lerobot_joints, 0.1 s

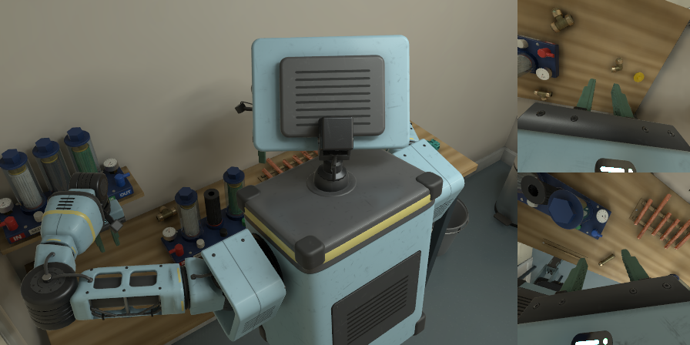R joints 112 31 -93 101 -79 91 30, 440 -115 269, 0 1 -100, 64 -77 -1, 62. L joints 116 70 -106 107 94 -87 36, 415 404 212, 0 1 -100, 0 100 1, 30. Torso joints 510. Base. Camera -500 500 1190, 63 -40 -67, -55 -84 -2
{"right_j1.pos": 112.0, "right_j2.pos": 30.5, "right_j3.pos": -93.4, "right_j4.pos": 100.6, "right_j5.pos": -78.6, "right_j6.pos": 90.6, "right_j7.pos": 30.0, "right_grip.pos": 57, "left_j1.pos": 115.5, "left_j2.pos": 70.4, "left_j3.pos": -106.4, "left_j4.pos": 106.7, "left_j5.pos": 94.5, "left_j6.pos": -87.4, "left_j7.pos": 35.5, "left_grip.pos": 27, "t1.pos": 509.8, "forward.pos": 0.0, "left.pos": 0.0, "turn_left.pos": 0.0}

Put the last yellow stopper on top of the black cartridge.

{"right_j1.pos": 111.4, "right_j2.pos": 35.7, "right_j3.pos": -92.4, "right_j4.pos": 103.8, "right_j5.pos": -79.5, "right_j6.pos": 91.9, "right_j7.pos": 7.4, "right_grip.pos": 57, "left_j1.pos": 112.0, "left_j2.pos": 72.4, "left_j3.pos": -107.3, "left_j4.pos": 101.1, "left_j5.pos": 92.1, "left_j6.pos": -84.3, "left_j7.pos": 28.1, "left_grip.pos": 27, "t1.pos": 509.8, "forward.pos": 0.0, "left.pos": -0.1, "turn_left.pos": 0.0}
